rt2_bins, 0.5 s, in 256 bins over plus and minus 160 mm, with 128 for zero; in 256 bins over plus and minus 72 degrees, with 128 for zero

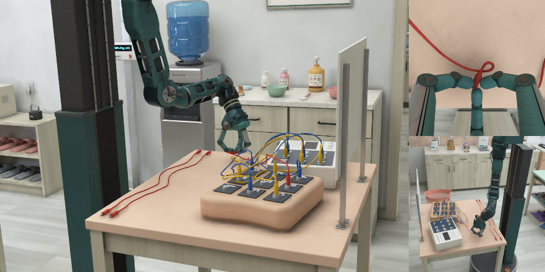R 288 264 30, 0 0 -100, -87 50 0, 11, tips 0 -15 136, 12 7 136, -11 6 135. Base. Camera 911 -1449 552, -39 89 -24, 92 39 -4

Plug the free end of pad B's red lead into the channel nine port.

0 130 127 133 121 128 115 242 128 128 128 128 129 129 128 128 128 128 128 128
